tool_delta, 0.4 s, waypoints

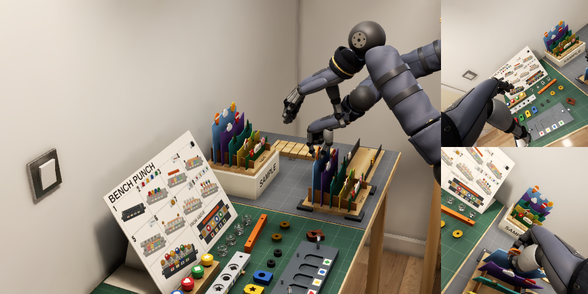R 257 754 1517, -7 100 2, -88 -7 47, 0, tips 16 38 124, 16 57 125, 6 45 63, -11 43 56, -22 42 51. L 194 498 1178, 0 100 0, 89 0 -45, 96, tips 15 12 123, 21 -106 124, 4 -106 125, -13 -107 122, -28 -104 102. Base. Camera 929, -2 43 90, 100 4 0

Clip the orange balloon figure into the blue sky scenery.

R499502510t502511496i501490496m500500500r500500500l500500500 L500500500 B500500500
